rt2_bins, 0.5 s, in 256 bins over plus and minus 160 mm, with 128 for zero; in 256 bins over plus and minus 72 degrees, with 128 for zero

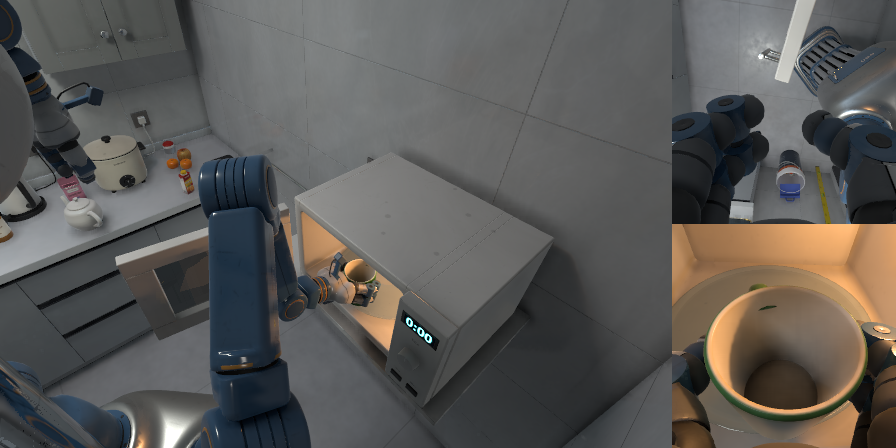R 471 -302 1184, 62 -70 -35, -75 -66 0, 70, tips 0 -46 116, 15 45 117, -15 46 117. L 348 175 1554, 9 -6 -99, -57 -82 0, 23, tips 0 24 116, 15 -22 117, -15 -22 117. Camera -121 -284 1866, 76 5 -65, 8 -100 1

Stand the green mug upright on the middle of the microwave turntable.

0 183 79 125 129 128 132 133 128 128 128 128 128 128 128 128 128 128 128 128 128 128 128 202 128 128 128 128 128 128 128 128 128
